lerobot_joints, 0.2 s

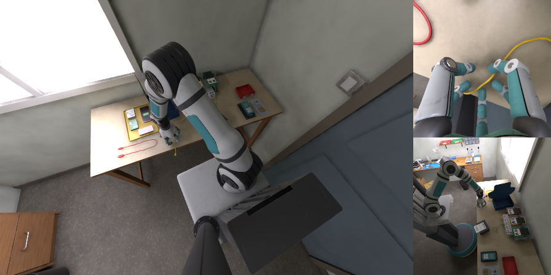R joints -24 41 114 -6 28 144, 479 173 869, -3 -6 -100, -43 -90 7, 45, tips 0 -34 145, 30 -10 144, 17 23 145, -17 23 144, -30 -10 145. Torso joints 765. Base. Camera 0 160 1692, 42 -21 -89, -44 -90 0
{"j1.pos": -23.8, "j2.pos": 41.1, "j3.pos": 114.4, "j4.pos": -5.7, "j5.pos": 27.5, "j6.pos": 144.1, "grip.pos": 29, "thumb_x.pos": 0.0, "thumb_y.pos": -34.2, "thumb_z.pos": 145.2, "index_x.pos": 30.1, "index_y.pos": -9.9, "index_z.pos": 144.4, "middle_x.pos": 17.1, "middle_y.pos": 23.5, "middle_z.pos": 144.5, "ring_x.pos": -16.9, "ring_y.pos": 23.3, "ring_z.pos": 144.3, "little_x.pos": -30.4, "little_y.pos": -9.7, "little_z.pos": 144.6, "t1.pos": 765.5, "forward.pos": 0.0, "left.pos": 0.0, "turn_left.pos": 0.0}

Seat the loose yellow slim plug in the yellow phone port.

{"j1.pos": -23.9, "j2.pos": 40.8, "j3.pos": 114.5, "j4.pos": -5.7, "j5.pos": 27.7, "j6.pos": 144.2, "grip.pos": 35, "thumb_x.pos": 0.0, "thumb_y.pos": -36.2, "thumb_z.pos": 146.2, "index_x.pos": 34.7, "index_y.pos": -11.7, "index_z.pos": 146.2, "middle_x.pos": 21.1, "middle_y.pos": 29.5, "middle_z.pos": 146.5, "ring_x.pos": -20.9, "ring_y.pos": 28.8, "ring_z.pos": 146.4, "little_x.pos": -34.9, "little_y.pos": -11.5, "little_z.pos": 146.3, "t1.pos": 765.5, "forward.pos": 0.0, "left.pos": 0.1, "turn_left.pos": 0.0}
